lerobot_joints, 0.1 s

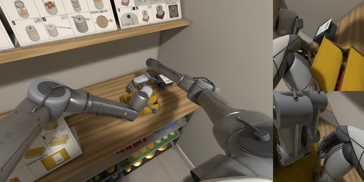R joints 46 42 -37 62 102 -68 -70, 712 -280 58, 3 17 -98, 22 96 17, 40, tips 14 22 135, 25 78 135, 6 79 135, -11 79 131. L joints 85 1 -110 79 13 -48 92, 590 -295 108, 37 -5 -93, -58 77 -28, 104, tips 9 7 133, 25 -114 134, 7 -112 136, -11 -113 132. Torso joints 857. Base. Head -23 45. Camera 132 -35 698, 65 -28 -71, -39 -92 0
{"right_j1.pos": 45.9, "right_j2.pos": 42.5, "right_j3.pos": -37.4, "right_j4.pos": 62.3, "right_j5.pos": 102.3, "right_j6.pos": -67.5, "right_j7.pos": -70.3, "right_grip.pos": 39, "right_thumb_x.pos": 13.9, "right_thumb_y.pos": 22.5, "right_thumb_z.pos": 134.5, "right_index_x.pos": 25.0, "right_index_y.pos": 78.4, "right_index_z.pos": 135.2, "right_middle_x.pos": 6.3, "right_middle_y.pos": 78.9, "right_middle_z.pos": 135.5, "right_ring_x.pos": -11.1, "right_ring_y.pos": 79.5, "right_ring_z.pos": 131.5, "left_j1.pos": 84.7, "left_j2.pos": 0.9, "left_j3.pos": -110.3, "left_j4.pos": 78.9, "left_j5.pos": 12.7, "left_j6.pos": -47.6, "left_j7.pos": 92.2, "left_grip.pos": 100, "left_thumb_x.pos": 9.2, "left_thumb_y.pos": 7.3, "left_thumb_z.pos": 132.8, "left_index_x.pos": 25.4, "left_index_y.pos": -113.9, "left_index_z.pos": 134.3, "left_middle_x.pos": 6.6, "left_middle_y.pos": -112.3, "left_middle_z.pos": 135.9, "left_ring_x.pos": -11.4, "left_ring_y.pos": -113.2, "left_ring_z.pos": 131.6, "t1.pos": 857.2, "forward.pos": 0.0, "left.pos": 0.0, "turn_left.pos": 0.0, "pan.pos": -23.0, "tilt.pos": 44.7}

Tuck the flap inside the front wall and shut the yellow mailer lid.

{"right_j1.pos": 45.9, "right_j2.pos": 42.4, "right_j3.pos": -37.4, "right_j4.pos": 62.3, "right_j5.pos": 102.2, "right_j6.pos": -67.5, "right_j7.pos": -70.4, "right_grip.pos": 38, "right_thumb_x.pos": 13.9, "right_thumb_y.pos": 23.4, "right_thumb_z.pos": 133.5, "right_index_x.pos": 25.8, "right_index_y.pos": 78.3, "right_index_z.pos": 135.1, "right_middle_x.pos": 6.3, "right_middle_y.pos": 79.0, "right_middle_z.pos": 135.7, "right_ring_x.pos": -11.1, "right_ring_y.pos": 79.4, "right_ring_z.pos": 131.5, "left_j1.pos": 87.6, "left_j2.pos": -1.2, "left_j3.pos": -111.3, "left_j4.pos": 78.6, "left_j5.pos": 22.2, "left_j6.pos": -48.6, "left_j7.pos": 87.7, "left_grip.pos": 85, "left_thumb_x.pos": 9.0, "left_thumb_y.pos": 5.3, "left_thumb_z.pos": 133.1, "left_index_x.pos": 26.5, "left_index_y.pos": -104.6, "left_index_z.pos": 137.1, "left_middle_x.pos": 6.5, "left_middle_y.pos": -112.3, "left_middle_z.pos": 135.9, "left_ring_x.pos": -11.4, "left_ring_y.pos": -113.3, "left_ring_z.pos": 131.6, "t1.pos": 858.3, "forward.pos": 0.0, "left.pos": -0.2, "turn_left.pos": 0.0, "pan.pos": -23.1, "tilt.pos": 44.7}
